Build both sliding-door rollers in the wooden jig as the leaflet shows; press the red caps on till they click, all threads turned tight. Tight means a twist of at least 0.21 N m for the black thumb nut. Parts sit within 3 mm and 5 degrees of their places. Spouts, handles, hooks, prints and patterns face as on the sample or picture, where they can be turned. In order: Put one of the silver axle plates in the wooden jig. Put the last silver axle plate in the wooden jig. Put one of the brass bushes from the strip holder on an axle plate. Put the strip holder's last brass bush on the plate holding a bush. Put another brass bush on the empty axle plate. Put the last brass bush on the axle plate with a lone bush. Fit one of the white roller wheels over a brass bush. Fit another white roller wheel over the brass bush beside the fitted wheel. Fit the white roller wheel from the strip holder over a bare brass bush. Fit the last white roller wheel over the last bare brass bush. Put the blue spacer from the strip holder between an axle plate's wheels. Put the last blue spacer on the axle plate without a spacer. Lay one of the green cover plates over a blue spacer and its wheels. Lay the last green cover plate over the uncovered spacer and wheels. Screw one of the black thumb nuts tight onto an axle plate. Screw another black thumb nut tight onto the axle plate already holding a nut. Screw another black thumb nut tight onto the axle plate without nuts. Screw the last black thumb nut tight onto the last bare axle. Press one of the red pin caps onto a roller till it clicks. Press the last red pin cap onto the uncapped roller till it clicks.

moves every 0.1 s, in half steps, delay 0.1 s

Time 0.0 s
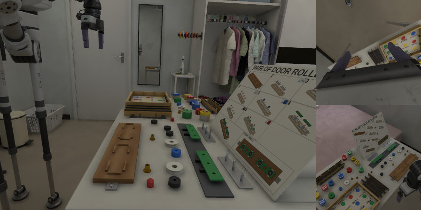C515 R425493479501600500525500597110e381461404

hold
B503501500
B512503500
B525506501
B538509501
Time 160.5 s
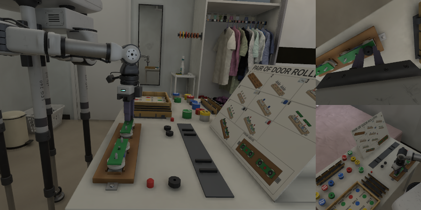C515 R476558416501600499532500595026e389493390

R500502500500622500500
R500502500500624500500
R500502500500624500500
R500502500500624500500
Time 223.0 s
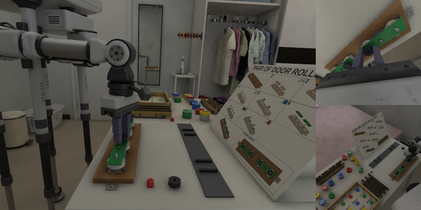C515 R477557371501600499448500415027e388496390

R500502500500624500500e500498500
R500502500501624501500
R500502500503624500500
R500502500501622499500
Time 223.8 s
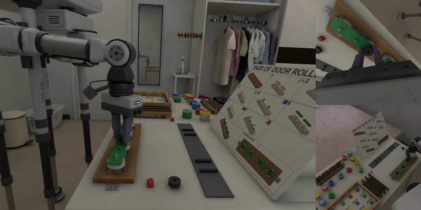C515 R477558371501600499426501567027e388493390

R500502500500608500510
R500502500500526500506
R500502500500436500500e499516499
R500502500500386500500
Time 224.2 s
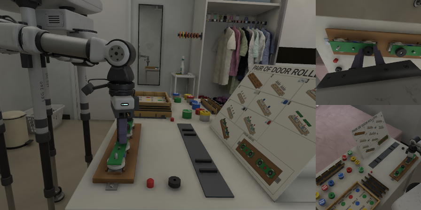C515 R477558371501600499461501592036e388491391

R500500500500378500500
R500498500499378499500
R500498500499376499500
R500500500500376500500
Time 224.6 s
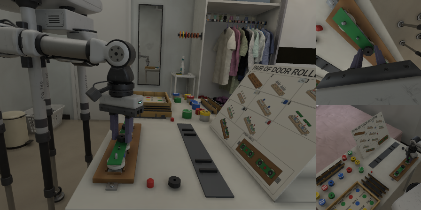C515 R477558371501600499405501530033e388494390

R500500500500376500500
R501500501500376500500
R500500500499376499500
R500500500499378499500e497512500
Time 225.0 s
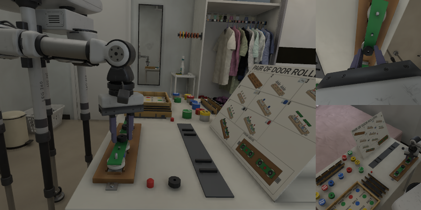C515 R477558371501600500416501445033e388495390

R500500500500378500500
R500500500500376500500
R501500499499376499500
R500500500499376499500
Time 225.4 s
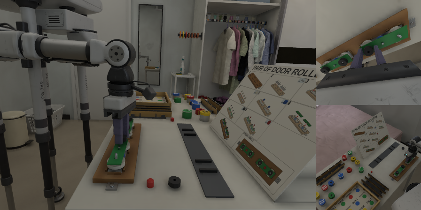C515 R477558371501600500489500401033e388497390

R500500500499378501500
R500500500499378501500
R500500500500376500500
R500500500500376500500e497514500
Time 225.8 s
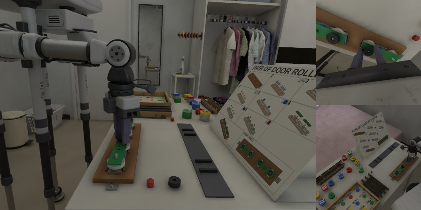C515 R477558371501600499569499428033e388497390

R500500500500376500500
R500500500500376500500
R500500500500378500500
R500500500500378500500
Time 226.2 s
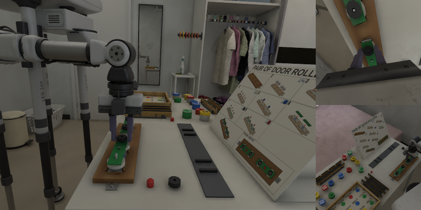C515 R477558371501600500600499508033e388499390

R500500500500376500467
R500502500500376500500
R500502500499384499500
R500500500499426499500
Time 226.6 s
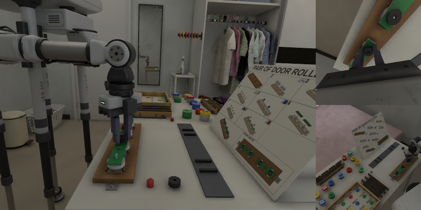C515 R477558371501600500558500582027e388499390

R500500500500470500500
hold
hold
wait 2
R500500500500550500500
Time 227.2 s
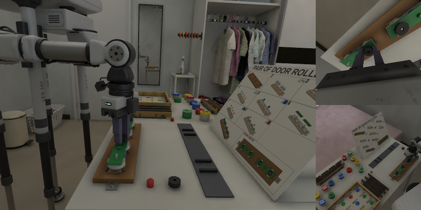C515 R477558371501600500538500593027e388499390

R500500500500598500500e500502500
R500500500500622500500
R500500500500624500500
R500500500500624500500
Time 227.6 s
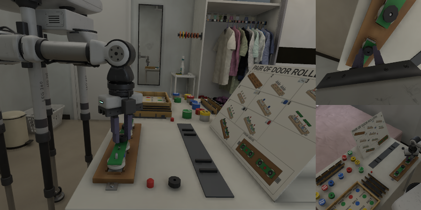C515 R477558371501600499581499559027e388499390

R500500500503622500500
R500500500503622500500e500500500
R500500500500624500500
R500500500500624500500
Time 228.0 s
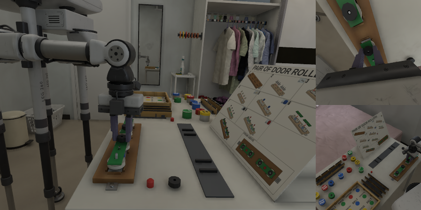C515 R477558371501600500597499476027e388498390

R500500500500624500500
R500500500500624500500e500500500
R500500500500624500500
R500500500500624500500
